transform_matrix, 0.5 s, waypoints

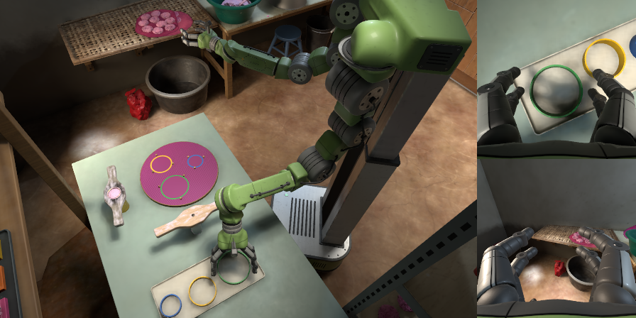R 708 -411 281, 86 -52 0, -52 -86 0, 69, tips 18 -43 147, 18 43 146, -18 42 146, -18 -42 146. L 333 533 57, -12 49 -86, 97 24 0, 114, tips 18 65 147, 18 -65 147, -18 -65 147, -18 65 147. Base. Camera 264 848 1071, 10 -59 -80, -98 -17 0
right matrix: 0.005 -0.518 0.855 0.708 0.001 -0.855 -0.518 -0.411 1.000 0.003 -0.004 0.281; gripper: 0.069; thumb: 0.018 -0.043 0.147; index: 0.018 0.043 0.146; middle: -0.018 0.042 0.146; ring: -0.018 -0.042 0.146
left matrix: -0.205 0.972 -0.116 0.333 0.840 0.235 0.489 0.533 0.502 0.002 -0.865 0.057; gripper: 0.114; thumb: 0.018 0.065 0.147; index: 0.018 -0.065 0.147; middle: -0.018 -0.065 0.147; ring: -0.018 0.065 0.147
base: 0.000 0.000 0.000

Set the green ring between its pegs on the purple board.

right matrix: 0.004 -0.518 0.855 0.707 -0.001 -0.855 -0.518 -0.411 1.000 0.002 -0.004 0.281; gripper: 0.070; middle: -0.018 0.043 0.146; ring: -0.018 -0.043 0.146
left matrix: -0.185 0.977 -0.105 0.335 0.845 0.213 0.490 0.533 0.501 0.002 -0.865 0.027; gripper: 0.112; thumb: 0.018 0.062 0.147; index: 0.018 -0.063 0.147; middle: -0.018 -0.064 0.147; ring: -0.018 0.064 0.147
